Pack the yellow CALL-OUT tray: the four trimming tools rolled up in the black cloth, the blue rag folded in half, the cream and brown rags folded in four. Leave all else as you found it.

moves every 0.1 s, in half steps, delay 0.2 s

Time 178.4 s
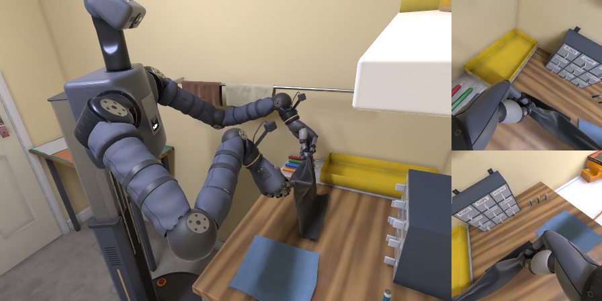C526 R541617421557565550528541413000t515542625i522551626m505547625r488547622l472549609e480591346 L567617465484567427410460483000t513452623i522448626m503448626r488453622l472451609e487601537

R466536519504500509500e474548519 L466538521504500509500
R466534519504500507500e472546520 L466536521504500507500
R466536519506500507500e468548521 L468536521504500509500
R466538519506500509500e468546521 L468536519504500509500
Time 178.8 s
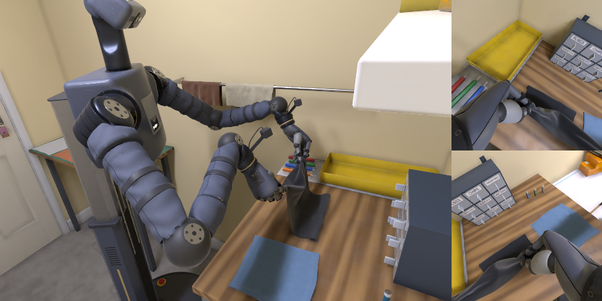C526 R535624424554567552526545415000t515542625i522551626m505547625r488547622l472549609e476598349 L561624469480568429412456482000t513452623i522448626m503448626r488453622l472451609e484603539

R468538519504500509500e466544521 L468536519506502509500
R468536519504500507500e462542522 L466538519506502509500
R465536517504500507500e460540523 L468536521504500507500
R464536520504500509500e459540523 L468538521504500507500
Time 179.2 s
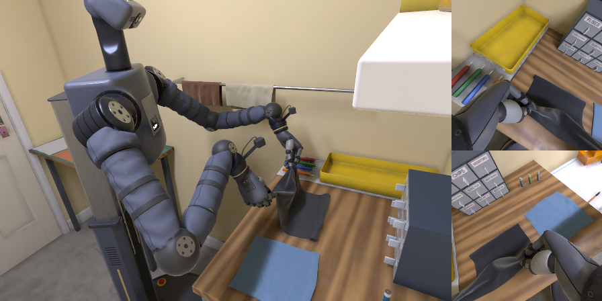C526 R528632428549568554523550417000t515542625i522551626m505547625r488547622l472549609e469609354 L554632473476569432415451481000t513452623i522448626m503448626r488453622l472451609e479606543

R466536519504500509500e457538524 L468536521504500509500
R467538517506500507500e455536524 L468536521506500509500
R467538517506502507500e452534523 L468538521506500509500
R467536517504502507500e453530527 L468536521504500509500
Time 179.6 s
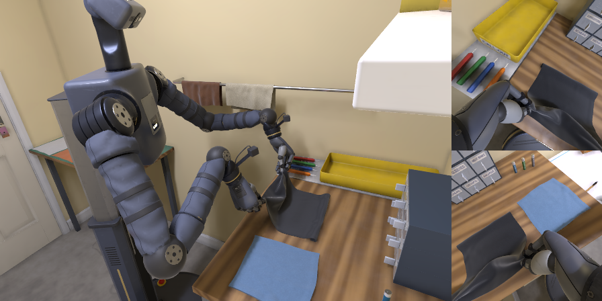C526 R520640432545569557520554418000t515542625i522551626m505547625r488547622l472549609e460617359 L547640478472570434418447479000t513452623i522448626m503448626r488453622l472451609e473608547

R470528518504500507500e466520519 L470528518504500507500
R472518518e476512512 L473518515
R475514515501500504500e473514517 L475516515503500503500
R475514515503500505500e467518523 L475514515503500505500
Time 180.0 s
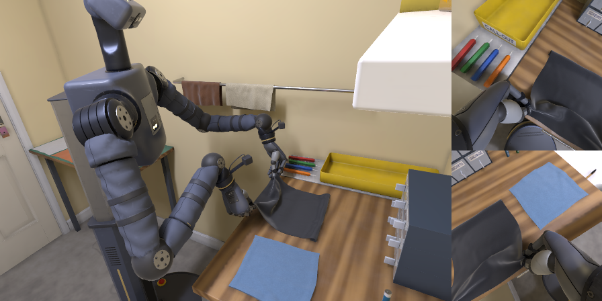C526 R513647436542569559517558420000t515543625i522551626m505547625r488547622l472549609e450623363 L540647482468570437421443477000t513452623i522448626m503448626r488453622l472451609e468610551

R473516515e468516519 L473514515
R475514515501500504500e470514518 L475512515501500504500
R486508508e479510514 L486508508
hold
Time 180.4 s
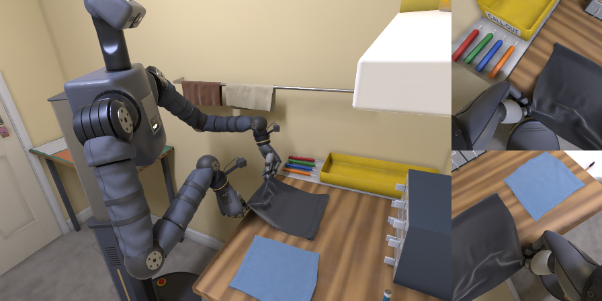C526 R507650440540569560515560421000t515543625i522551626m505547625r488547622l472549609e444627367 L534650486466571438423442476000t513452623i522448626m503448626r488453622l472451609e464610554

hold
hold
hold
hold
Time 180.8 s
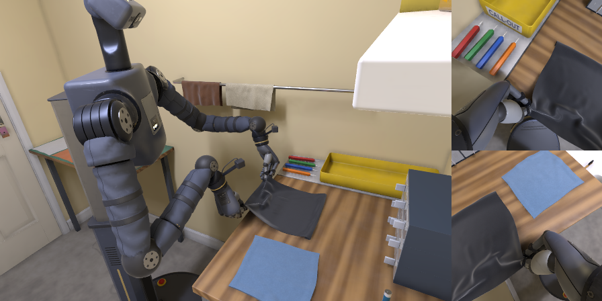C526 R506651440539570560515560421000t515543625i522551626m505547625r488547622l472549609e441628369 L533651486466570438423441476000t513452623i522448626m503448626r488453622l472451609e463610555

hold
Le494516483
R500500500 Le484536461
Le480546447
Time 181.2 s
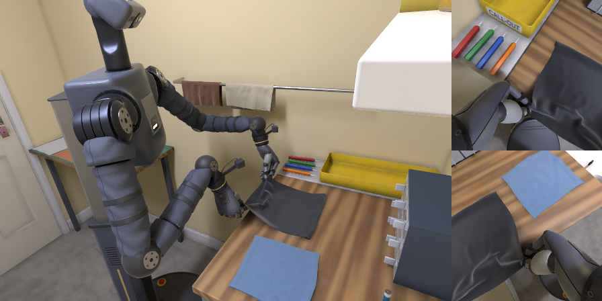C526 R506651440539570560515560421000t515543625i522551626m505547625r488547622l472549609e441628369 L533651486466570438423441476000t513452623i522448626m503448626r488453622l472451609e463610555

Le480546441
Le481542437
Le485536434
Le486532429
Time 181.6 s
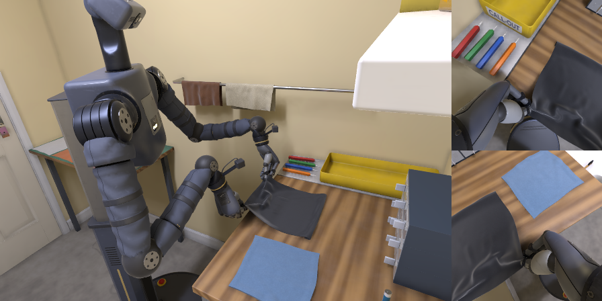C526 R506651440539570560515560421000t515543625i522551626m505547625r488547622l472549609e441628369 L533651486466570438423441476000t513452623i522448626m503448626r488453622l472451609e459619545

Le490526428
Le494516452
hold
L501500502
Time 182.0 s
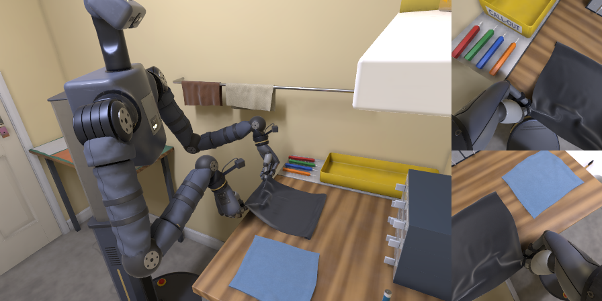C526 R506651440539570560515560421000t515543625i522551626m505547625r488547622l472549609e441628369 L533651486466570437423441476000t513452623i522448626m503448626r488453622l472451609e455626530

hold
L500500500
hold
Rt505536480i496478489m500491494r500501500l500501500 Lt507469482i496523489m502512494r500499500
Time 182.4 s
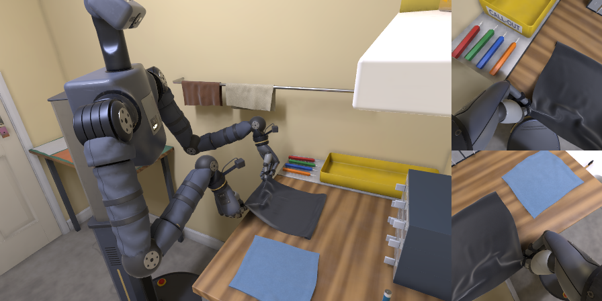C526 R506651440539570560515560421000t515543625i522551626m505547625r488547622l472549609e441628369 L533651487465570438423441476000t513452623i522448626m503448626r488453622l472451609e455627527

Rt502520490i498489495m500499497r499506500l499505500 Lt504485492i498512494m502505496r499495500l500496500
Rt500501498i499505500m499507499r500510500l500510501 Lt502505500i499497500m501497499r500492500l501493500
Rt499493500i499507500m497509500r500510500l500508500 Lt502512501i499494499m501495499r500492500l500492500
Rt499491501i498506499m498509501l500506500 Lt502514502i498495499m501496500r500493500l500494500
